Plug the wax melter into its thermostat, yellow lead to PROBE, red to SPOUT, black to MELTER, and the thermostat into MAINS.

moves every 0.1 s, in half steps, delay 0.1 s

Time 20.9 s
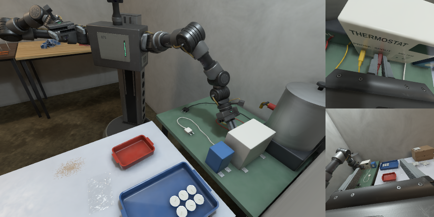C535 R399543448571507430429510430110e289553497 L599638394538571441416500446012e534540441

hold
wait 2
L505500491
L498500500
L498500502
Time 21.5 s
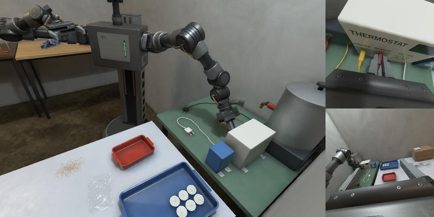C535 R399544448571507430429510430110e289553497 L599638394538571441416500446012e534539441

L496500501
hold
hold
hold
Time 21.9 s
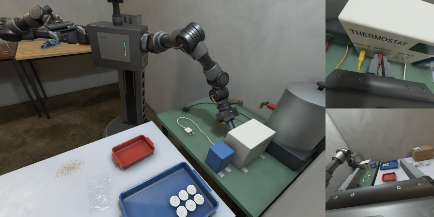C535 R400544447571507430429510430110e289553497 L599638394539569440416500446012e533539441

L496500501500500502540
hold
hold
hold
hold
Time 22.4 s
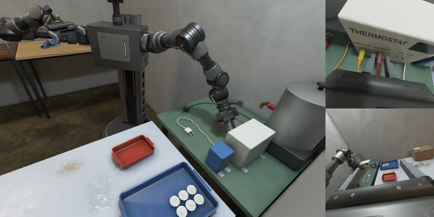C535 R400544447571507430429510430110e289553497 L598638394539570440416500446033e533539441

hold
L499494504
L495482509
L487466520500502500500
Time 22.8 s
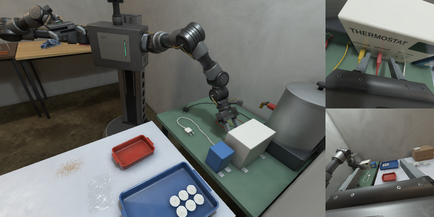C535 R400544447571507430429510430110e289553497 L598638395539570440416500446052e533539441

L477450533500504498500
L467450550500512498500
L453464562500526500500e520452533
L443486577502542502500e554466546
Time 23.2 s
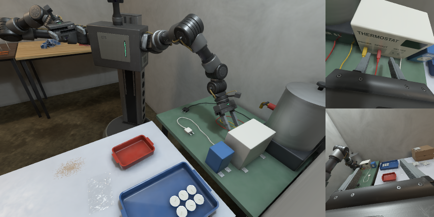C535 R400544447571507430429510430110e289553497 L594630401537569438414500449052e530530443

L435502586504552503500e577482555
L429510591502560500500
L424510592500562500500
L424508594500562500500e589502571
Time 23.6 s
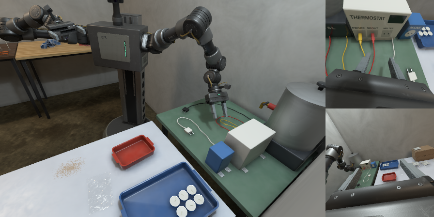C535 R400544447571507430429510430110e289553497 L581629417516571431402501478052e542525453

L424508594500562502500e584496581
L422510596502562502500e575494583
L421512600502564502500e556502564
L426512597502562502500e542504548
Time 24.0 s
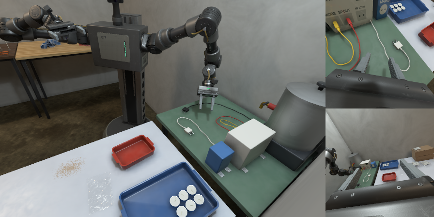C535 R400544447571507430429510430110e289553497 L566630435487571431402501520052e558525468

L430516593502558502500e535510541
L438522582502548502500e529516526
L450534570502538502500e526530514
L464538552502526500500
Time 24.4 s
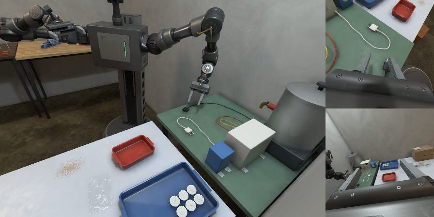C535 R400544447571507430429510430110e289553497 L551634455461572442418501557052e566528476

L477534535502516500500
L485520520
hold
hold
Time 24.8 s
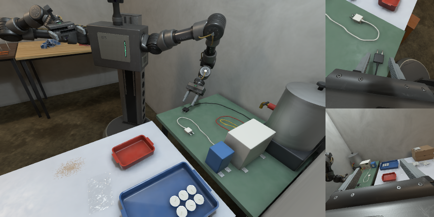C535 R400544447571507430429510430110e289553497 L546639461455572447424500565052e569532477

hold
hold
L499512496500502500500
L495526491500504500500
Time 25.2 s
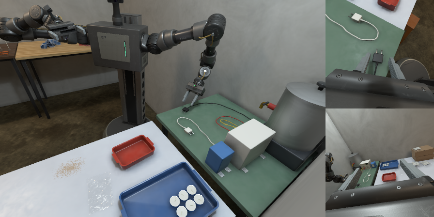C535 R400544447571507430429510430110e289553497 L546640461455572447424500565052e569533477

L492540489500504500500
L490544486500504500500
L493536489
L495524495
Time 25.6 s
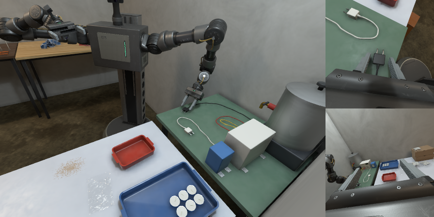C535 R400544447571507430429510430110e289553497 L545648458453572448426500567052e571539478

L498510500
hold
hold
hold
L500500500500500500469
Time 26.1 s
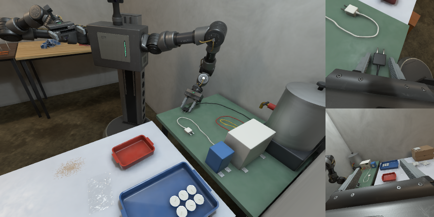C535 R400544447571507430429510430110e289553497 L544649458453572448426500567052e572540478

hold
hold
hold
hold
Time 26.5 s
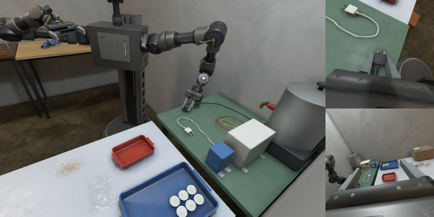C535 R400544447571507430429510430110e289553497 L544649458453572448426500567034e572540478

hold
L500494498
L503484494
L506470485500496500500
L512458473500490500500
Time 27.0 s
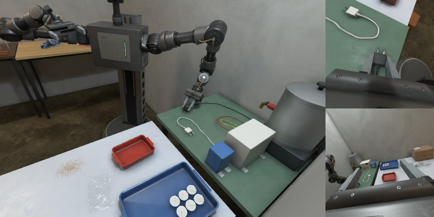C535 R400544447571507430429510430110e289553497 L545647457454572448426500567034e571539477

L521458454500480500500
L532470434500464500500
L540484419500452500500
L547492414500444500500
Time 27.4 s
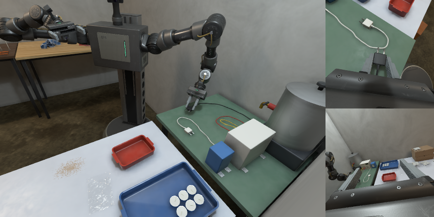C535 R400544447571507430429510430110e289553497 L551640445466572440413499549034e566531475

L549496412500442500500
L549496412500442498500e476482481
L547496412500442498500e466482469
L549494414500442498500
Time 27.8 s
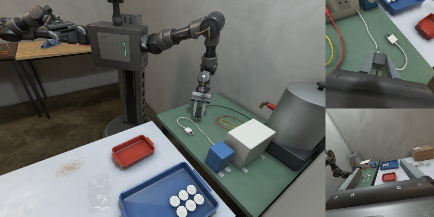C535 R400544447571507430429510430110e289553497 L559639430488572432401499516034e563529472

L548496416500440498500
L548496416500440498500
L548496416500442498500
L548494418500444498500e374502403
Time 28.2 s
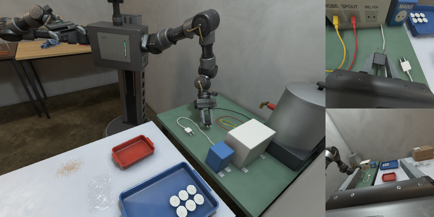C535 R400544447571507430429510430110e289553497 L571639411519572434404499472034e547525457

L543496423500450498500e362520402
L538500429500462498500e377536416
L532502444500476498500e415540444
L526502461e450534465
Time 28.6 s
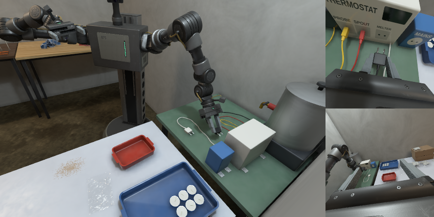C535 R399544447571507430429510430110e289553497 L578638398535572441414500449034e529528443

L515502480500496500500e476522482
hold
hold
hold
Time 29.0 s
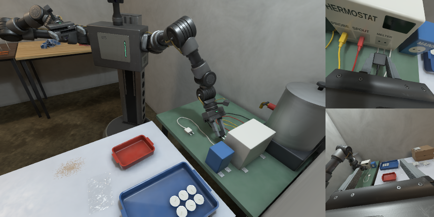C535 R400544447571507430429510430110e289553497 L580639394537572442416500446034e522533439

hold
L507500493e495508495
L512500486e489516490
L515500478e482524485
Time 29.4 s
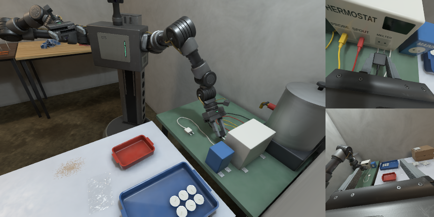C535 R400544447571507430429510430110e289553497 L581639393537572442416500446034e522533438

L516500476498498500500e480528483
L513498478e482526485
L513498480e488524488
L511500479e491522491
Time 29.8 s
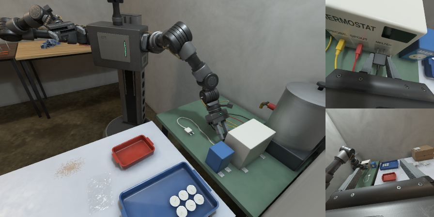C535 R400544447571507430429510430110e289553497 L584638389538572442416500445034e518538435

L513500480e493518493
L513500478e495520493
L513500478e497520493
L516500476
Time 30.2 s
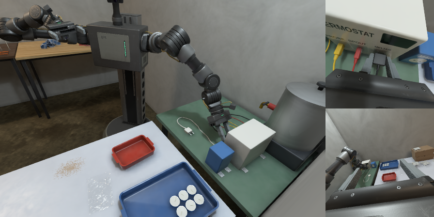C535 R399544448571507430429510430110e289553497 L586638387537573443416500445034e516543433

L516502474
L513502478
hold
hold
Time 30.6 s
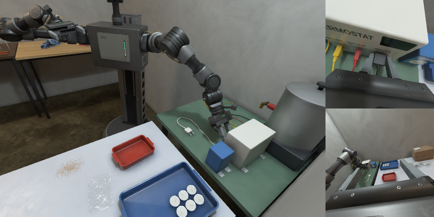C535 R399543448571506430429510430110e289553497 L586638386537573443416500445034e516544433

hold
L505502491
L500500500
L497500504
hold
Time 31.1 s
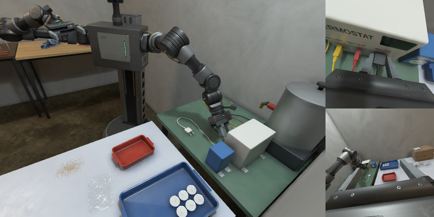C535 R400544447571507430429510430110e289553497 L586638386538572442416500445034e516543433

hold
hold
hold
L500500500500500500500
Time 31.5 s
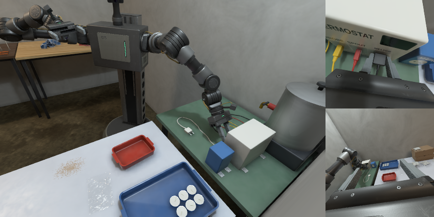C535 R400544447571507430429510430110e289553497 L586639386538572442416500445034e515543433

hold
hold
hold
L500500500500500500518
hold
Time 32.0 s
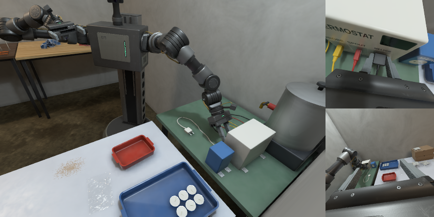C535 R400544447571507430429510430110e289553497 L586639386538572442416500445034e515543433

hold
hold
L497496504
L493486509
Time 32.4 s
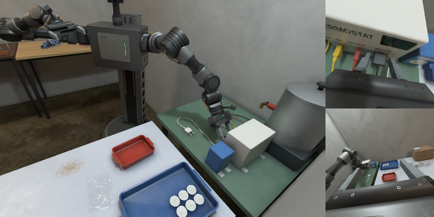C535 R400544447571507430429510430110e289553497 L586639386538572442416500445052e515543433

L487472518500502500500
L480456529
L467450536500500500500
L450462541500496500500
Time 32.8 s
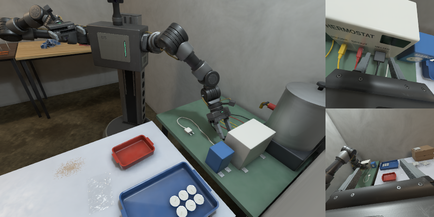C535 R400544447571507430429510430110e289553497 L584634389538572441416500446052e513538434

L431482543498494498500
L417500545498494498500e423480499
L409510546498494498500e415490498
L404514547498492500500e394510495
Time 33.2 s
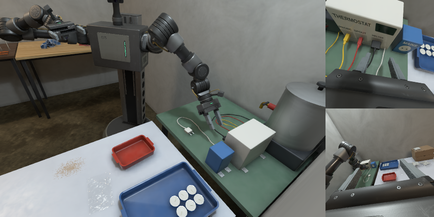C535 R400544447571507430429510430110e289553497 L571629398540571442418500443052e501531435

L406514547496492497500e368538493
L409518544496492497500e353570495
L420526539e362576503
L435536531500496500500e394572507
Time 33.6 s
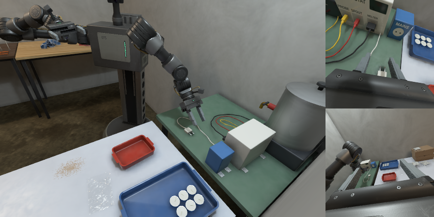C535 R400544447571507430429510430110e289553497 L550632408545568442421500439052e470541434

L452538524e424560509
L469532516500498500500e446548509
L482520510e469530506
L492510503e488514502
